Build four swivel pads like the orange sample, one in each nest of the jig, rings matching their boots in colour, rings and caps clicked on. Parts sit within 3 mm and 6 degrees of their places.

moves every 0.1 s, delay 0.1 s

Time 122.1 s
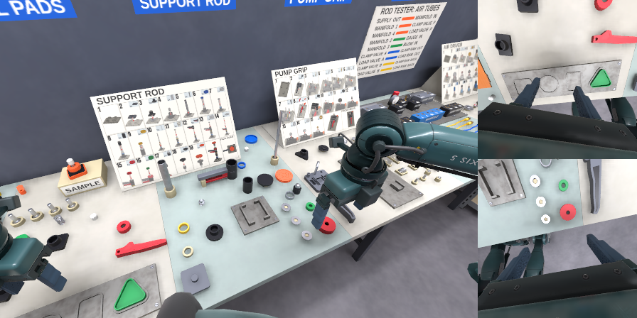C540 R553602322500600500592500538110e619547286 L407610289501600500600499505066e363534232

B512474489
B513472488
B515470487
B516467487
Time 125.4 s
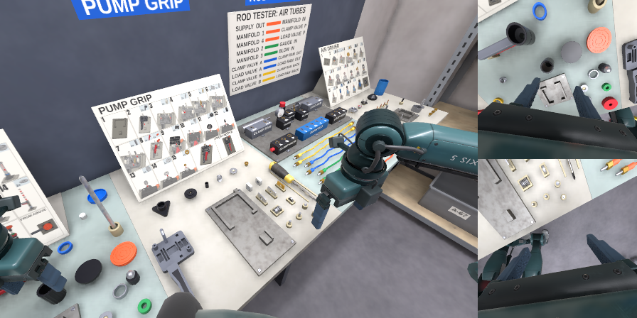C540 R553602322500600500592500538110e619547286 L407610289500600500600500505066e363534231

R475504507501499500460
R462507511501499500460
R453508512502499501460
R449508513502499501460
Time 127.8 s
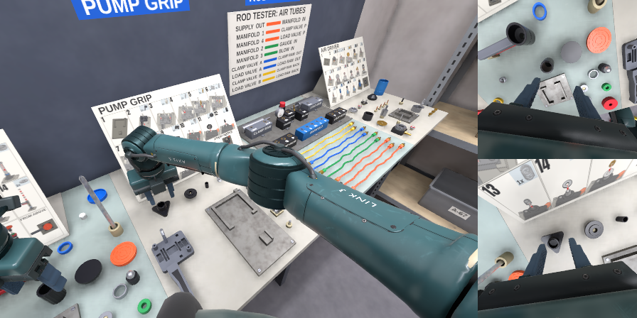C540 R443623353494599512588500547044e512560311 L407610289500600500600500505066e363534232

hold
R496508497
R493517495
R494517496
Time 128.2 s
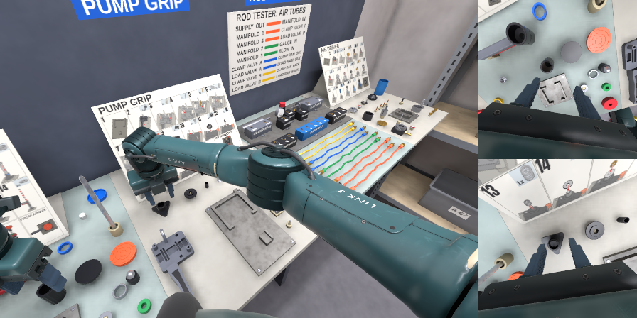C540 R442626352494599512588500547044e510562309 L407610289500600500600500505066e363534231

R498513499
R500507500500500501500
R500502500
hold
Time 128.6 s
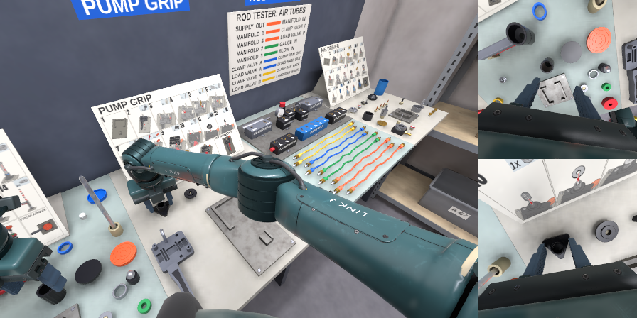C540 R441631351493599512588500547044e509563308 L407610289500600500600500505066e363534231

R500500500500500500470
hold
hold
hold
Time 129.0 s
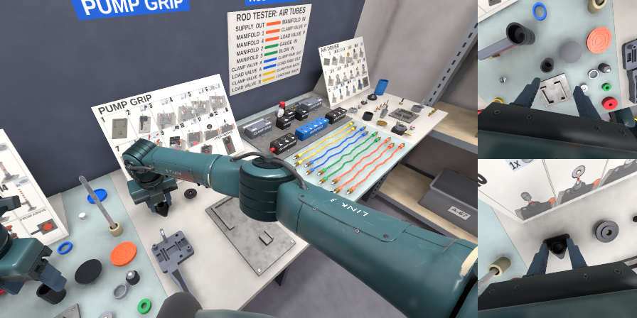C540 R441631351493599512588500547027e509563308 L407610289500600500600500505066e363534231

hold
hold
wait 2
R502489499500502500500 L496496510500500500506
R507478498500503500500 L491492521
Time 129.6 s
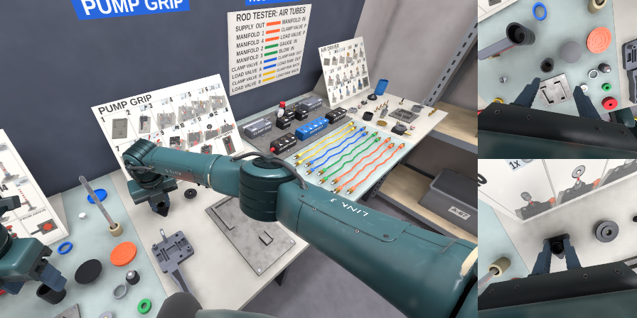C540 R441631351493599512588500547025e509563308 L407610289500600500600500505066e363534231

R519472496500506500500 L486488530
R531471493499508500500 L483485537
R541476491499509500500 L482483541
R547484489499510499500e551504516 L481483542e508489527
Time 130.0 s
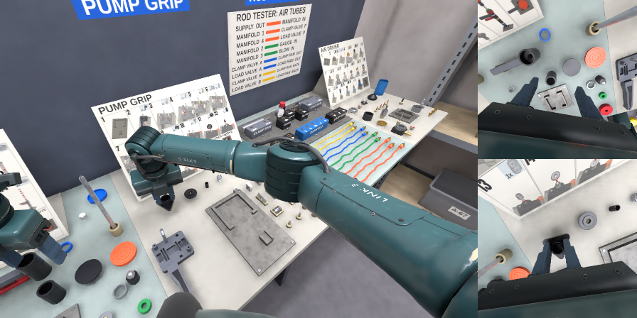C540 R451618349494599513593501538025e529560319 L400604304501600500600499505072e366530242

R550491488499510499500 L482485544502497501500e510489528
R550496487499510500500 L485489546503493501500e512492530
R551498487500510500500 L489494548504491501500
R551499488499510499500 L491498550504491502500
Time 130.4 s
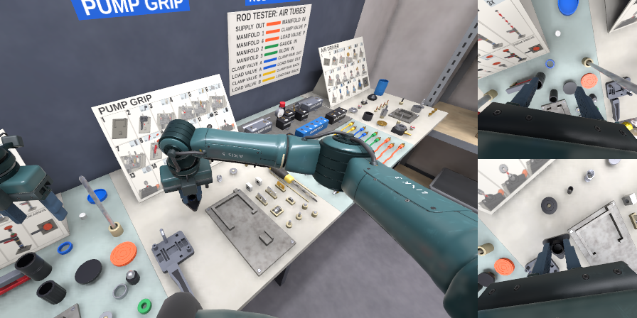C540 R472614344496599514597501524025e551563322 L393598324500600502599500512072e371527255

R551498488499510499500 L493500551504491502500
R551498487499510500500 L494501551505491502500
R551498487499510500500 L494505550505490501500
R551498487499510499500 L494511547505490501500
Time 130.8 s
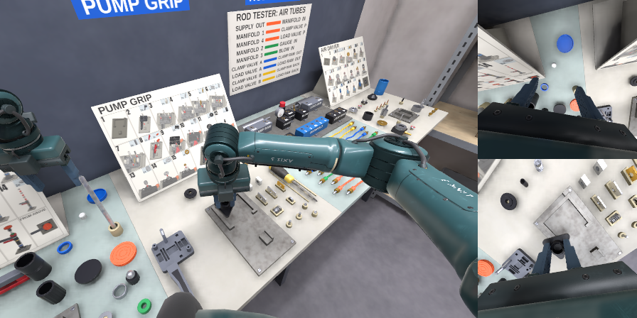C540 R495612338498599515600501509025e573563318 L390598347497600508597501525072e381529272

R551498488499510499500 L494524537505490502500
R551498488500510500500 L493537525505491502500
R551498488500510500500 L492545515504491502500e514522513
R550497488499510499500 L493545509504491502500
